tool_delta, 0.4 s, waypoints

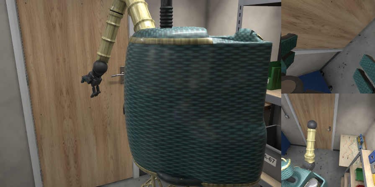R -347 413 1571, -45 72 53, 55 69 -47, 112. Base. Camera 564, 0 28 96, 100 2 0

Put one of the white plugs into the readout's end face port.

R500500501 B527499467
